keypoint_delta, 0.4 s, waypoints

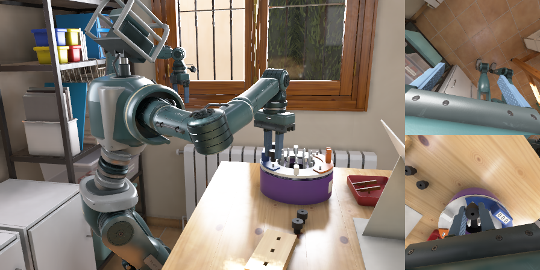R 194 327 953, -1 100 -2, -64 1 77, 25. L -111 278 1649, 0 100 0, 48 0 -88, 110. Base. Camera 465, -1 27 96, 100 3 0

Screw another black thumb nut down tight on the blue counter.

R500510500496499505504499496 B500500500
